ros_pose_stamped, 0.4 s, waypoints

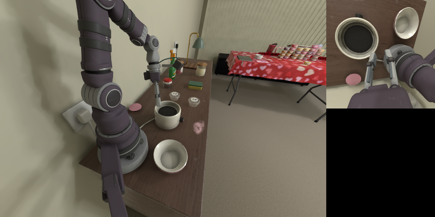R 163 56 150, -4 -34 -94, -37 -87 33, 22. Camera 36 -263 396, 32 70 -64, 91 -42 0
pose: {position: {x: 0.1625, y: 0.0560, z: 0.1498}, orientation: {x: 0.966, y: -0.191, z: 0.012, w: 0.175}}
gripper: {position: 0.0219}

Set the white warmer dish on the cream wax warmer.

pose: {position: {x: 0.1479, y: -0.0296, z: 0.0829}, orientation: {x: 0.963, y: -0.056, z: -0.017, w: 0.264}}
